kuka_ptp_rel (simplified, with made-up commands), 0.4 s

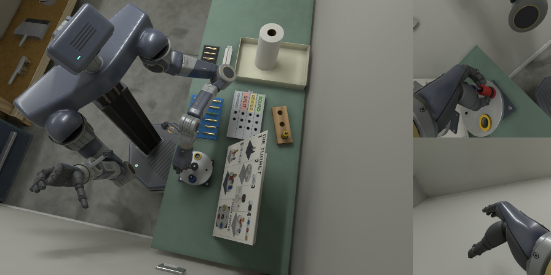R joints 8 29 12 141 1 -12 6, 350 -303 617, 82 -26 50, -52 -1 85, 96, tips 15 -12 123, 21 106 124, 4 106 125, -13 107 122, -28 104 102. L joints 36 58 -87 113 60 -68 3, 370 -14 110, 0 0 -100, -34 94 0, 30, tips 15 -24 124, 24 -69 125, 6 -70 125, -10 -41 62, -22 -39 57. Torso joints 635. Base. Camera 700 -117 1271, -26 21 -94, 75 66 -6

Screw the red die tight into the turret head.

R: PTP_REL {A1 -0.12, A2 -0.03, A3 0.03, A4 -0.03, A5 -0.08, A6 0.07, A7 -0.02}
L: PTP_REL {A1 -12.59, A2 -8.67, A3 1.05, A4 6.15, A5 -35.27, A6 -24.98, A7 50.09}
L: GRIP(25.4)
L: SET_thumb({thumb_x -0.1, thumb_y -4.2, thumb_z 0.0})
L: SET_index({index_x 0.0, index_y 3.4, index_z 0.1})
L: SET_middle({middle_x 0.0, middle_y 4.1, middle_z 0.0})
L: SET_ring({ring_x 0.2, ring_y -0.2, ring_z 2.8})
L: SET_little({little_x 0.9, little_y 0.2, little_z 1.3})
